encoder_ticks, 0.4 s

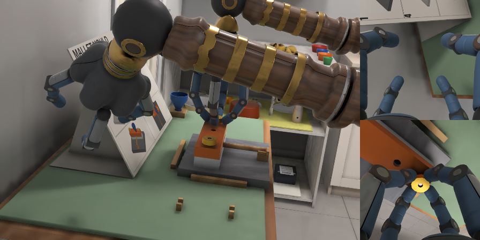R joints 12 16 -34 89 9 -102 104, 620 -93 98, -1 0 -100, 16 -99 0, 25, tips 0 -21 179, 23 0 178, 1 23 179, -23 0 178. L joints 26 8 -6 96 42 -77 13, 730 285 191, 59 -47 -65, -76 -60 -25, 99, tips 0 59 179, 59 0 179, 0 -59 179, -59 0 179. Torso joints 578. Camera 249 994 470, 38 -87 -32, -90 -42 8
2185,2229,1656,3062,2153,883,3235,25,0,-21,179,23,0,178,1,23,179,-23,0,178,2344,2136,1975,3145,2530,1177,2191,99,0,59,179,59,0,179,0,-59,179,-59,0,179,578

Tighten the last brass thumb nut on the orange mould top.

2134,2220,1724,3063,2133,882,3736,11,0,-12,174,11,1,172,2,10,172,-10,1,172,2344,2136,1975,3144,2531,1178,2190,99,0,59,179,59,0,179,1,-60,179,-59,0,179,578
